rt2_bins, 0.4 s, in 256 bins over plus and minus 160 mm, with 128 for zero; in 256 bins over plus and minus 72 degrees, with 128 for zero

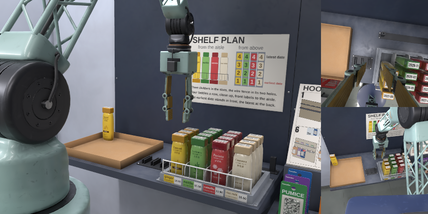R 748 57 204, 0 0 -100, -1 -100 0, 60. Base. Camera -309 -500 453, 84 51 -18, 52 -86 2

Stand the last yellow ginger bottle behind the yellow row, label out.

0 148 200 128 128 128 128 165 128 128 128
